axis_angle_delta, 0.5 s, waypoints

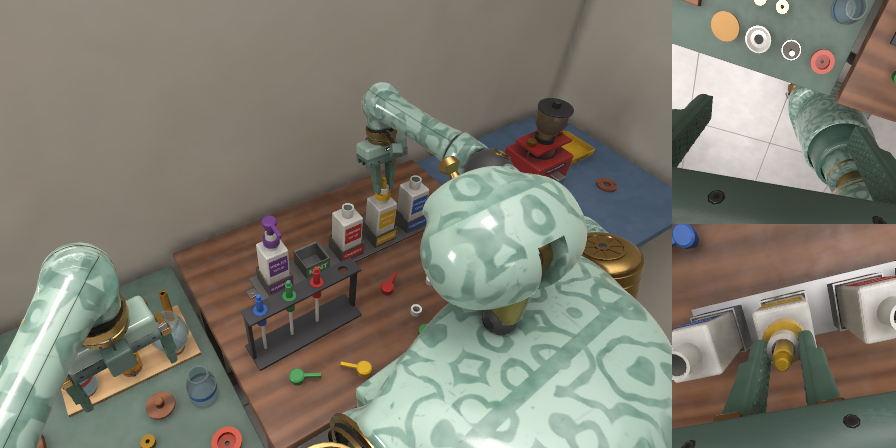R 604 -336 178, -19 3 -98, 11 99 1, 24. L 388 339 329, 0 0 -100, -1 -100 0, 110. Base. Camera -65 345 993, 55 -44 -71, -61 -79 2

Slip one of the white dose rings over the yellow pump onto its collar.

right position: -0.1 0.0 -0.1; gripper: 6.4
left position: 0.0 0.0 0.0
